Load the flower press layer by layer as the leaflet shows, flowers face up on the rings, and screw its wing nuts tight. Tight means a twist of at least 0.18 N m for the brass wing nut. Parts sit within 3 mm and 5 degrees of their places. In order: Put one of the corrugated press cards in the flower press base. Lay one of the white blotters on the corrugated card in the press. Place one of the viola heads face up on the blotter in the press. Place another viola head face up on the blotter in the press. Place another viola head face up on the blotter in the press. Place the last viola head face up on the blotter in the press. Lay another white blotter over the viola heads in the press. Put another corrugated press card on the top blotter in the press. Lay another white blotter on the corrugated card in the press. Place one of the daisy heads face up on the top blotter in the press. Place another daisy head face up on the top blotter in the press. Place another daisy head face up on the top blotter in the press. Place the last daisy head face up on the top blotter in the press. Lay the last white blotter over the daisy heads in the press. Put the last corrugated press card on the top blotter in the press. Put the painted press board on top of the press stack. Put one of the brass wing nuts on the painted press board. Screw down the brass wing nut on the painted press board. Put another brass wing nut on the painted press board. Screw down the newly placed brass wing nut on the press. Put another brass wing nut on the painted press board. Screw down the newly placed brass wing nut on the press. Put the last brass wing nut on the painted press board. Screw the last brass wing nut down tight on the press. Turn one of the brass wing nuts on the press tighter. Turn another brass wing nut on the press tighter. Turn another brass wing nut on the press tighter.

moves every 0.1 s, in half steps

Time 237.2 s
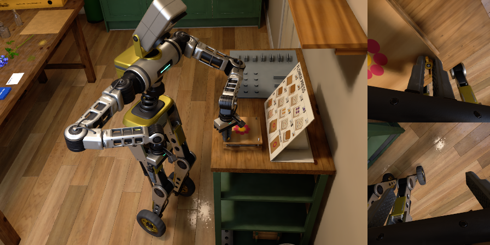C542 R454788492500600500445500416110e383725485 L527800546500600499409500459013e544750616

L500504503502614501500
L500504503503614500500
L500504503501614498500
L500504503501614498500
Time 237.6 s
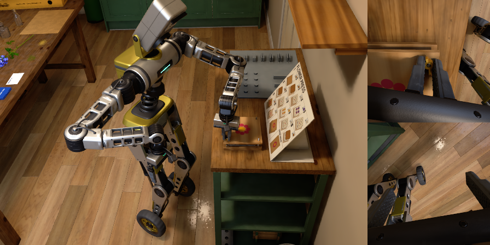C542 R454788492500600500445500416110e383725485 L526800546500600500409500541013e545746616

L500504503500612500500e506482500
L500504503500612500500
L502504501501614498500
L502504501501614498500
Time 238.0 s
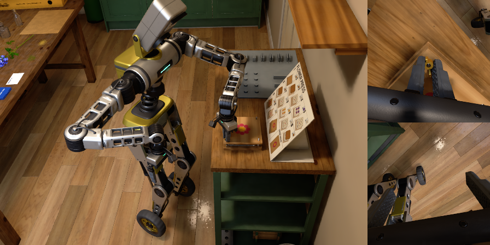C542 R454788492500600500445500416110e383725485 L526800546500600500469500595013e546743616

L502502501501614498500
L502502501500614500500e504482498
L502502501500614500500
L502502501500612500500
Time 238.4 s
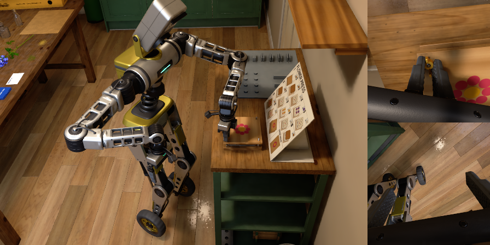C542 R454788492500600500445500416110e383725485 L526800546500600500551500586013e547739615

L502502501500612500500
L502502501500612500500
L502502501500612500500
L502502501500606500500e501486496
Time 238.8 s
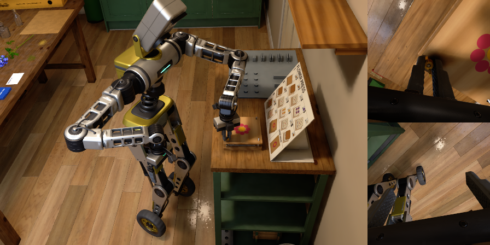C542 R454788492500600500445500416110e383725485 L526800546500600500598500520013e547738615

L500502500500566500500
L500502500500524500500
hold
hold
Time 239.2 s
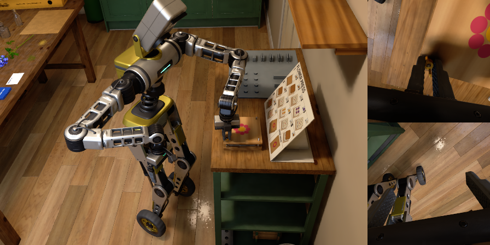C542 R454788492500600500445500416110e383725485 L526800546500600500600500500013e547736615

hold
hold
L500502500500500500527
hold
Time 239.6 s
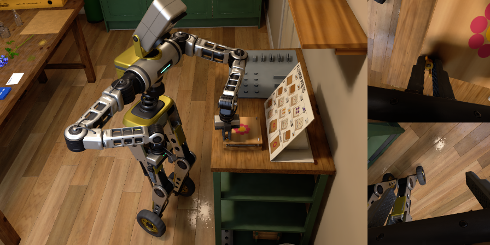C542 R454788492500600500445500416110e383725485 L527800546500600500600500500027e547736615

hold
hold
hold
hold
L500500500500482500500
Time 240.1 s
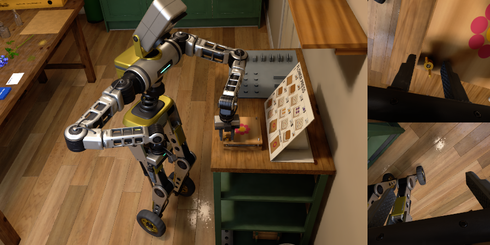C542 R454788492500600500445500416110e383725485 L527800546500600500600500502040e547736615

L500500500500440500500
L500500500500406500500
L500500500500392500500
L500500500500390500500
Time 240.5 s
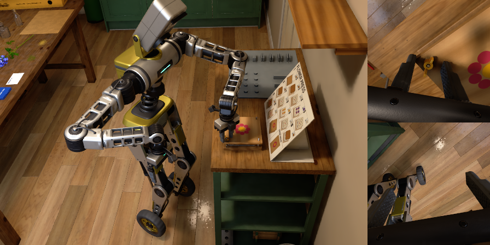C542 R454788492500600500445500416110e383725485 L527800546500600500583500556040e547739615

L500500500501390498500e498504499
L500500500501390498500
L500500497500390500500
L500500500500390500500
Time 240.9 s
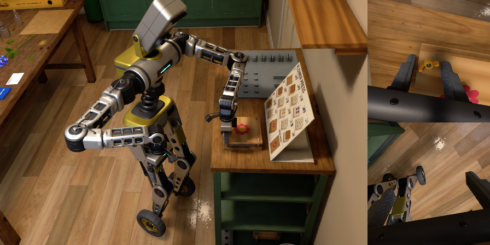C542 R454788492500600500445500416110e383725485 L527800546500600500515500599040e546741615

L500500500500390500500
L500500500500392500500e499508502
L500502500500392500500
L500500500500390500500
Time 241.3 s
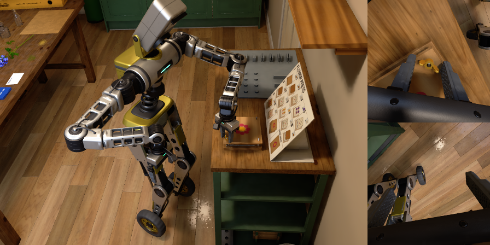C542 R454788492500600500445500416110e383725485 L527800546500600500430500572040e546743616

L500500500500390500500
L500500500500390500500
L500500500500390500500
L500500500500390500500e496510499
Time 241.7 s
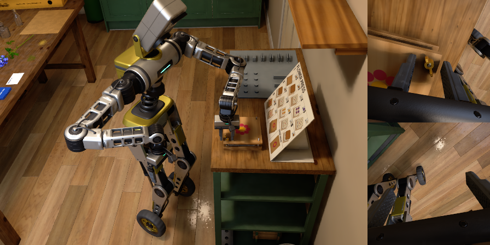C542 R454788492500600500445500416110e383725485 L527800546500600500400500497040e545747616

L500500500500390500500
L500500500500390500500
L500502500500392500500
L500500500500392500500
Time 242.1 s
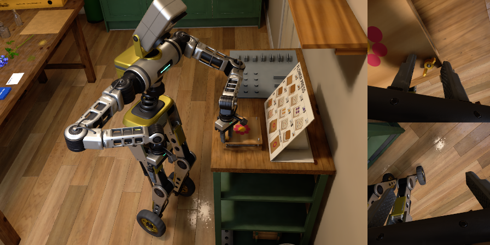C542 R454788492500600500445500416110e383725485 L527800546500600500433500425040e543750616

L500500500500390500500e493516499
L500500500500390500500
L498500499500390500500
L498500499500390500500
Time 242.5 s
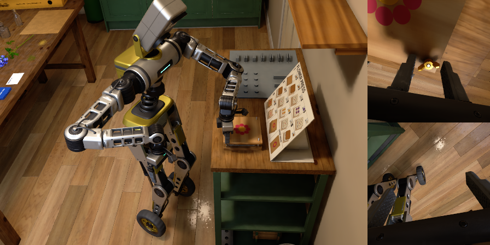C542 R454788492500600500445500416110e383725485 L526800546500600500510500400040e541755616

L500500500500390500500e492518501
L502500501500390500500
L500500500500392500500
L498500499500408500500
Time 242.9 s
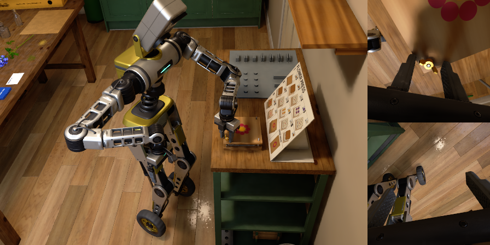C542 R454788492500600500445500416110e383725485 L527800546500600500573500431040e539759616

L500500500500450500500
L500500500500484500500
hold
hold
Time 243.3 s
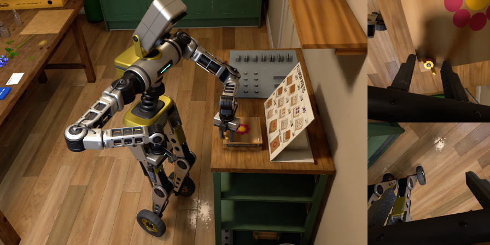C542 R454788492500600500445500416110e383725485 L526800546500600500587500450040e538761616

L500500500500502500460
hold
hold
hold
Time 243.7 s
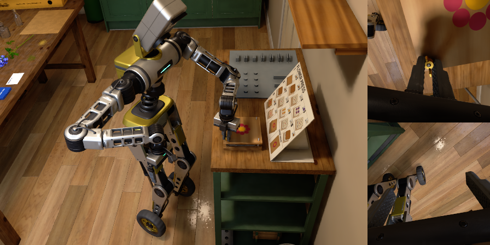C542 R454788492500600500445500416110e383725485 L526800546500600500586500449013e538761616

L500500500500518500500
L500500500500560500500
L500502500500594500500e516474503
L500502500500608500500
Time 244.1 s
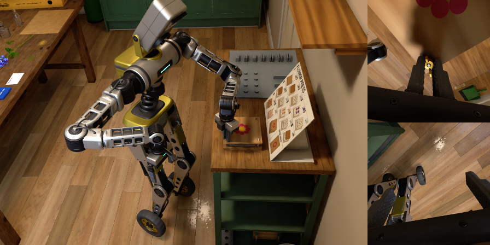C542 R454788492500600500445500416110e383725485 L526800546500600500552500414013e539758616

L500502500500610500500
L500502500500610500500
L501502498500610500500
L501502498500612500500
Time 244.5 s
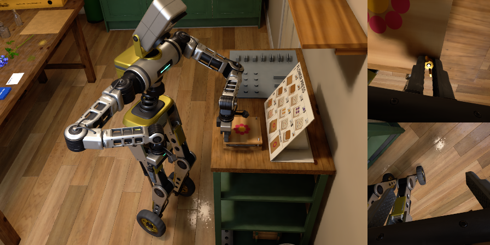C542 R454788492500600500445500416110e383725485 L526800546500600500482500402013e542754616

L501502498500612500500e512476502
L501502498500610500500
L501502498500610500500
L501502498500610500500
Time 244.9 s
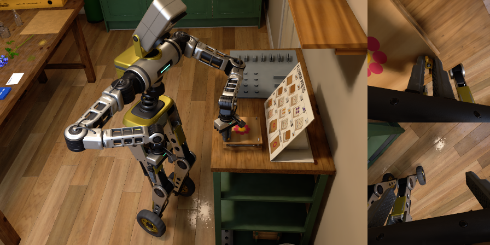C542 R454788492500600500445500416110e383725485 L526800546500600500410500456013e544749616

L501502498500610500500
L501502498500612500500
L501502498500612500500e507478498
L501502498500610500500
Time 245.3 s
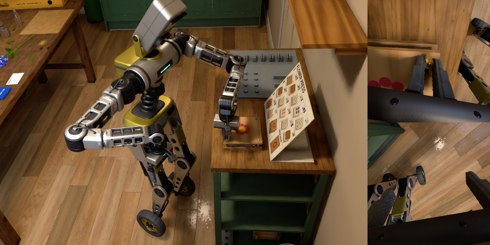C542 R454788492500600500445500416110e383725485 L526800546500600500407500536013e545745616

L501502498500610500500
L501502498500610500500
L500502500500610500500
L500502500500612500500
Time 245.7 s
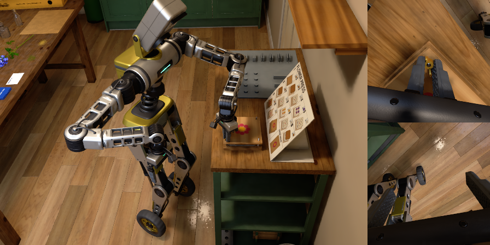C542 R454788492500600500445500416110e383725485 L526800546500600500463500593013e546743616

L500502500500612500500
L500502500500610500500e502482494
L500502500500610500500
L500502500500612500500
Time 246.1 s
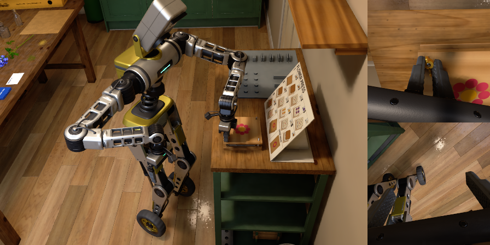C542 R454788492500600500445500416110e383725485 L526800546500600500544500590013e547739615

L500502500500612500500
L500502500500610500500
L500502500500610500500
L500502500500610500500
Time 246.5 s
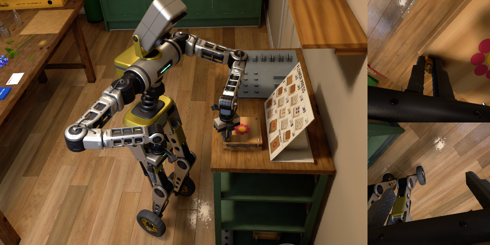C542 R454788492500600500445500416110e383725485 L526800546500600500596500529013e547738615

L500502500500594500500e501486496
L500502500500552500500
hold
L500502500500502500500
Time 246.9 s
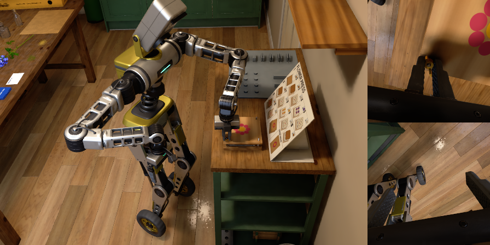C542 R454788492500600500445500416110e383725485 L526800546500600500600500496013e547736615

hold
hold
hold
L500502500500498500527
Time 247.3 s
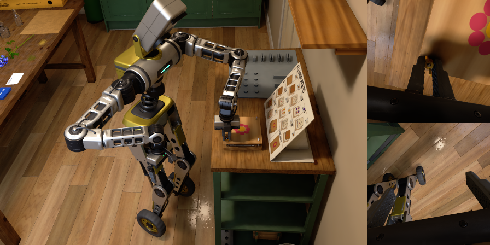C542 R454788492500600500445500416110e383725485 L526800546500600500600500495013e547736615

hold
hold
L500500500500500500500
hold
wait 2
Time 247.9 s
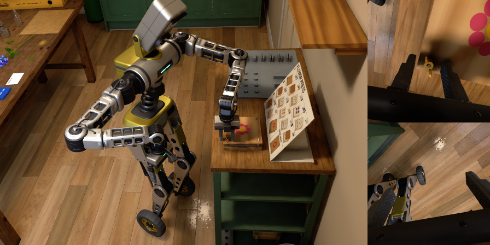C542 R454788492500600500445500416110e383725485 L526801546500600500600500495040e547736615

L500500500500470500500
L500500500500426500500
L500500500500398500500
L501500498500392500500
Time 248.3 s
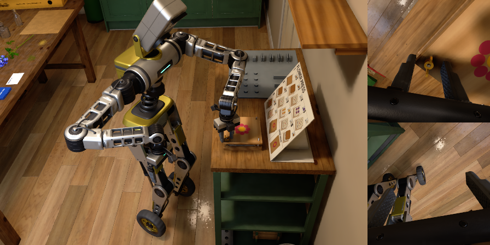C542 R454788492500600500445500416110e383725485 L526801546500600500587500549040e547738615

L500500500501390498500
L500500500500390500500e498506499
L500500500500390500500
L500500500500388500500
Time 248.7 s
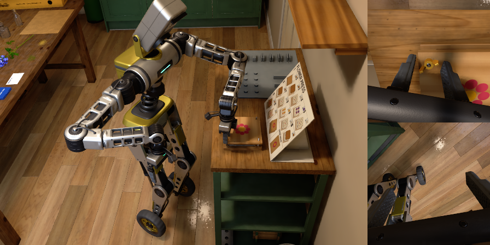C542 R454788492500600500445500416110e383725485 L527801546500600500523500597040e546740615

L500500500500388500500
L500500500500390500500
L500500500500390500500e497508497
L500500500500390500500
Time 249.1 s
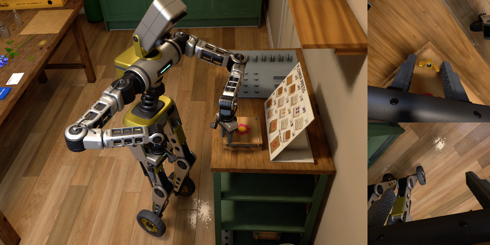C542 R454788492500600500445500416110e383725485 L527801546500600500452500588040e546743616

L500500500500390500500
L500500500500390500500
L500500500500390500500
L500500500500390500500e496512499
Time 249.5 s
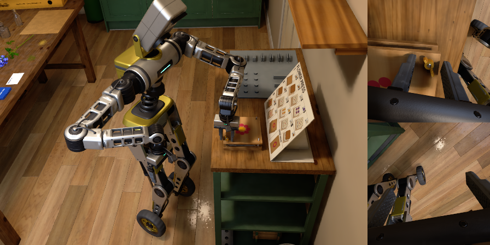C542 R454788492500600500445500416110e383725485 L527801546500600500401500515040e545746616

L500502500500388500500
L500500500500388500500
L500500500500390500500
L500500500500390500500e494514500
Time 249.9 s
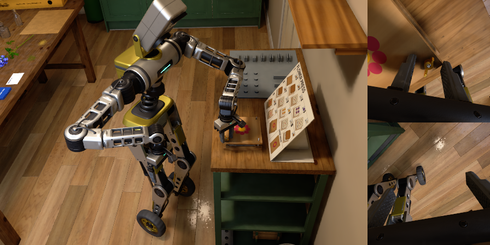C542 R454788492500600500445500416110e383725485 L527801546500600500422500437040e544750616

L500500500500390500500
L500500500500390500500
L500500500500390500500
L500500500500390500500
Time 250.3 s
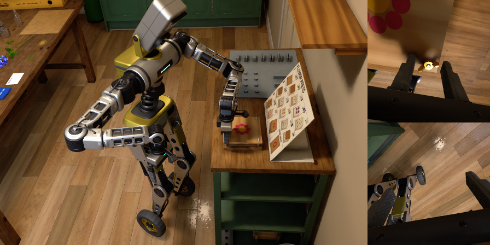C542 R454788492500600500445500416110e383725485 L527801546500600500484500401040e542754616

L500500500500390500500e492518501
L500502500500390500500
L500500500500388500500
L500500500500390500500
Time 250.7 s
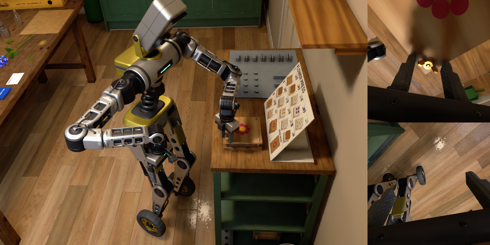C542 R454788492500600500445500416110e383725485 L527801546500600500570501428040e539758616

L500500500500418500500e493514499
L500502500500462500500
L500500500
hold
hold
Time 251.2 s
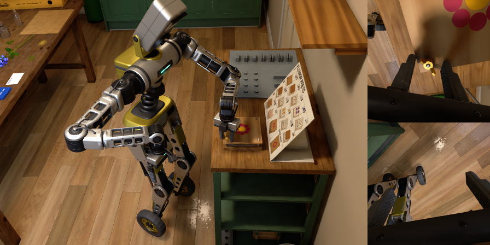C542 R454788492500600500445500416110e383725485 L527801546499600500586500449040e538760616

hold
L500500500500500500460
hold
hold
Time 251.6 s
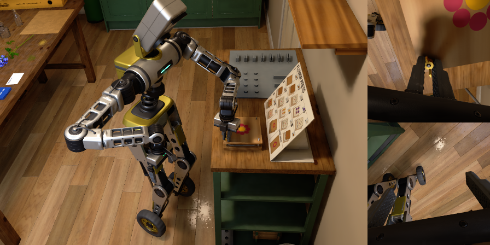C542 R454788492500600500445500416110e383725485 L527801546500600500586500449013e538760616

hold
L500500500500512500500
L500500500500552500500
L500500500500590500500
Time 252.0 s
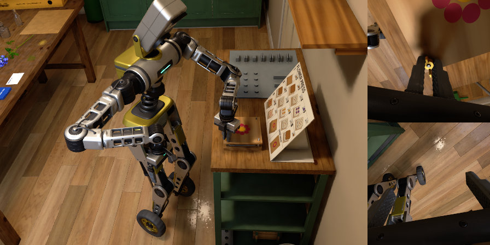C542 R454788492500600500445500416110e383725485 L527801546500600500577500436013e539759616

L500500500500606500500
L500500500500610500500e514474502
L500500500500610500500
L500500500500610500500
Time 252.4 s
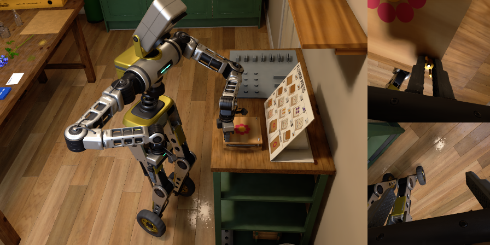C542 R454788492500600500445500416110e383725485 L527801546500600500506500400013e542754616

L500500500500610500500
L500500500500612500500
L500500500500612500500e510476501
L500500500500610500500
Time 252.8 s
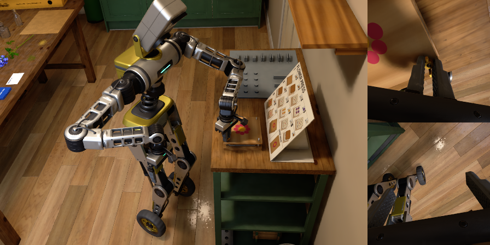C542 R454788492500600500445500416110e383725485 L527801546500600500424500435013e543750616

L500500500500610500500
L500500500500610500500
L500500500500612500500
L500500500500612500500e506480500
